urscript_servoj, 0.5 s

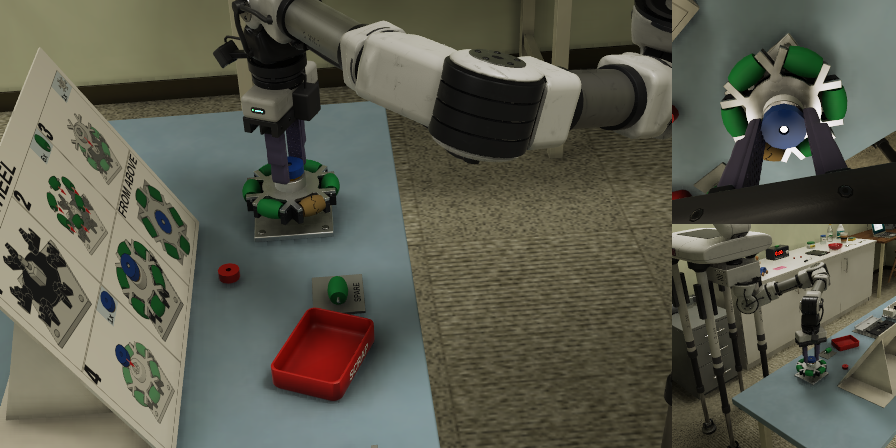R joints -46 109 87 108 71 87 -34, 700 -83 81, -1 0 -100, -46 -89 1, 35. Torso joints 493. Base. Camera 644 1114 810, 0 -82 -57, -100 4 -6
servoj([-0.7991, 1.9025, 1.5221, 1.8781, 1.2312, 1.5183, -0.5962])
rq_move(174)
set_torso([0.493])
set_base([0.000, 0.000, 0.0000])

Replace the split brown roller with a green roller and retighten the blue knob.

servoj([-0.7979, 1.8983, 1.5176, 1.8803, 1.2400, 1.5230, -1.6843])
rq_move(255)
set_base([0.000, 0.000, 0.0001])
